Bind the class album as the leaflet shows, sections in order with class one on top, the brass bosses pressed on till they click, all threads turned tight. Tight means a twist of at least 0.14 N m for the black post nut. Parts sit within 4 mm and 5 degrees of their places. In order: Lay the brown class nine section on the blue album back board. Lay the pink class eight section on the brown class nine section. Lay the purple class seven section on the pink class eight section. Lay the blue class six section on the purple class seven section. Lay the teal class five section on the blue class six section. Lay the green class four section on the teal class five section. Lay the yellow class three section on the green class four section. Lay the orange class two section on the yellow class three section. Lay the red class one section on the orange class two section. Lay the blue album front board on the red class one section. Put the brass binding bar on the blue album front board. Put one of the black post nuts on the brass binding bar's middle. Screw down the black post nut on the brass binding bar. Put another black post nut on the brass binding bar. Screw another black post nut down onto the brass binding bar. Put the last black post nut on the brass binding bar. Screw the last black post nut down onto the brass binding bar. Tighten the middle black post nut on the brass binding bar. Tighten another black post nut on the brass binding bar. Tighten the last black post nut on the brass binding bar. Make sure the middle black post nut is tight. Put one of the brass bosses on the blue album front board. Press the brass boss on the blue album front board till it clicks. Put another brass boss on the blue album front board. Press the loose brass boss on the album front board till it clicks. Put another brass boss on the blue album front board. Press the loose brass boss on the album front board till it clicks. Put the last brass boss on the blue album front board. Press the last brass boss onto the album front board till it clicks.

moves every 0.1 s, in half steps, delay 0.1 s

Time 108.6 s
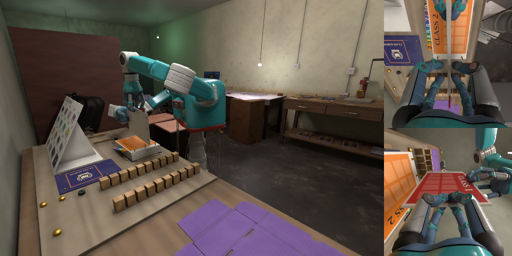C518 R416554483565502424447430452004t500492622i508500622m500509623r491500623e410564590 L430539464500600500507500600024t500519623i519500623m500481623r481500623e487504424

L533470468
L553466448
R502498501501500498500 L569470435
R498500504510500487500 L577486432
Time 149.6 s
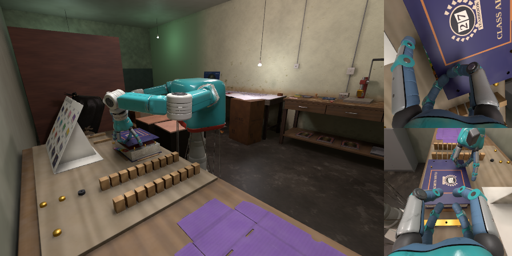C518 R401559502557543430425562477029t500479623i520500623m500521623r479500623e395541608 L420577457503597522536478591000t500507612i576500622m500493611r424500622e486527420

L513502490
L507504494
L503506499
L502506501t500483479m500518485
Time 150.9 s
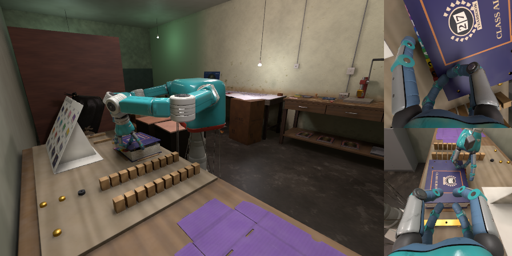C518 R401559502557543430425562477029t500479623i520500623m500521623r479500623e395541608 L422581454504597522536478591000t500506612i576500622m500493611r424500622e489528419

L502478501
L502484501
hold
hold
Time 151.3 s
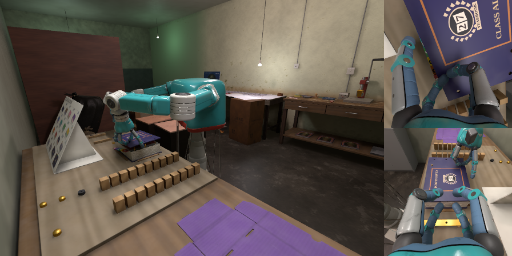C518 R401559502557543430425562477029t500479623i520500623m500521623r479500623e395541608 L422577454503597522536478591000t500506612i576500622m500493611r424500622e489527419

hold
L498494506
L494492509
L490492513
L486494518
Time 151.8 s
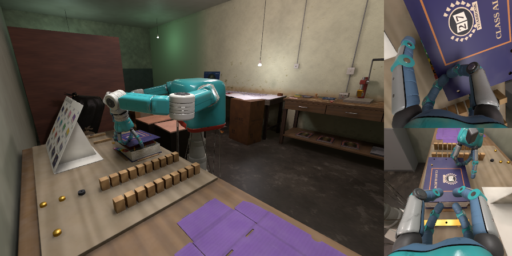C518 R401559502557543430425562477029t500479623i520500623m500521623r479500623e395541608 L422577454503597522536478591000t500506612i576500622m500493611r424500622e488527420

L481498525
L478498528
L478496528
L482494523t500483478m500518486
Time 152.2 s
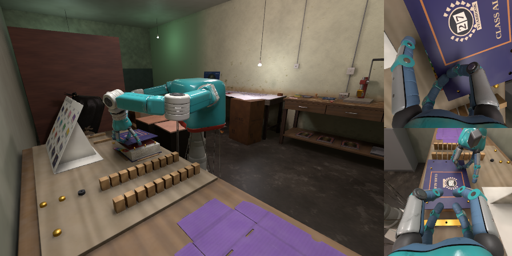C518 R401559502557543430425562477029t500479623i520500623m500521623r479500623e395541608 L417577459504597522536478591000t500506612i576500622m500493611r424500622e483528422

L490494515
hold
hold
hold
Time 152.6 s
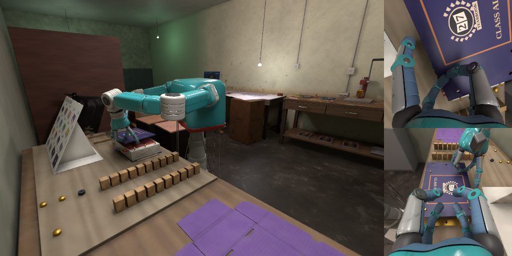C518 R401559502557543430425562477029t500479623i520500623m500521623r479500623e395541608 L414576463504597522536478591000t500506612i576500622m500493611r424500622e480528424

L513496488504500506500
L524498477508502512500
L527498476
L521498480
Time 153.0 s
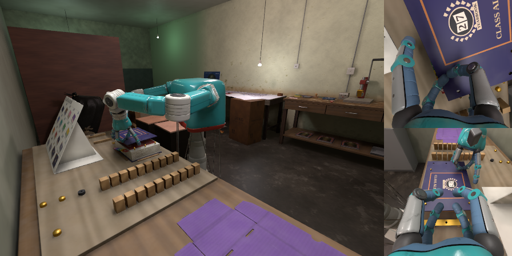C518 R401559502557543430425562477029t500479623i520500623m500521623r479500623e395541608 L417577460499597525538477590000t500506612i576500622m500493611r424500622e485528421

L515496484
L516496483
L519498484
L517500485e520492493
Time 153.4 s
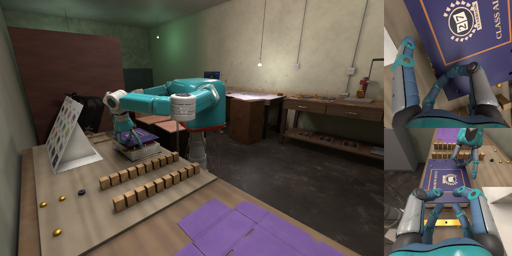C518 R401559502557543430425562477029t500479623i520500623m500521623r479500623e395541608 L421577456499597525538477590000t500506612i576500622m500493611r424500622e489528419

L510504491
L503506497
L502508501
L502506501
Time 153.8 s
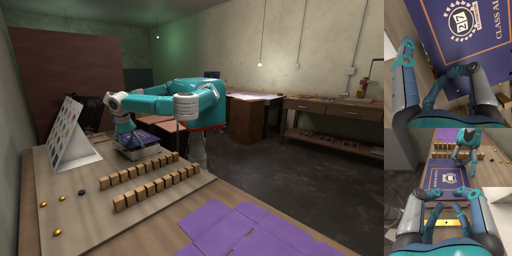C518 R401559502557543430425562477029t500479623i520500623m500521623r479500623e396541608 L422578454499597525538477590000t500506612i576500622m500493611r424500622e492527418

L502508501
L502508501
hold
hold
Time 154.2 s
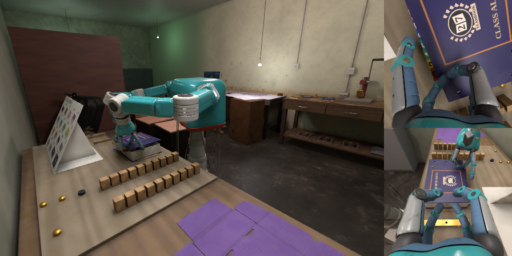C518 R401559502557543430425562477029t500479623i520500623m500521623r479500623e396541608 L422580454499597525538477590000t500506612i576500622m500492611r424500622e492528418

hold
L502490501
L502484501
L502480501
L502480501
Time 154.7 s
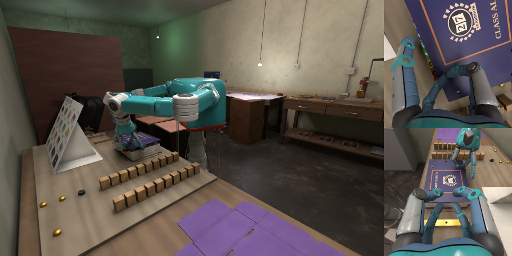C518 R401559502557543430425562477029t500479623i520500623m500521623r479500623e396541608 L422579454499597525538477590000t500506612i576500622m500492611r424500622e492528418

L502486501
hold
hold
L498492504m500518487
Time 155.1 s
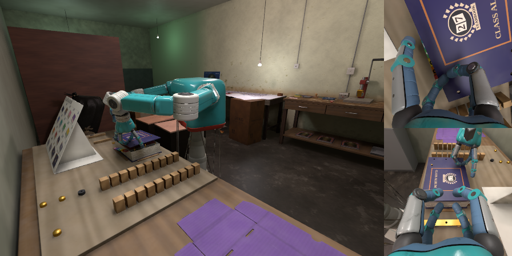C518 R401559502557543430425562477029t500479623i520500623m500521623r479500623e395541608 L422577454499597525538477590000t500506612i576500622m500492611r424500622e492527418

L497490507
L490492513
L485496520
L481498525
